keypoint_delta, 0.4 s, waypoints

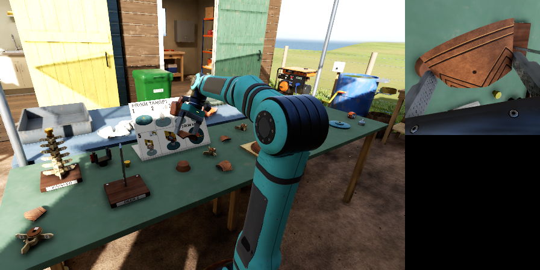R -62 392 864, -31 87 -38, -59 -49 -64, 99. Base. Camera 599, 1 41 91, 100 -3 0

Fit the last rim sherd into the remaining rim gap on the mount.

R501500501492494491506506507 B459408499
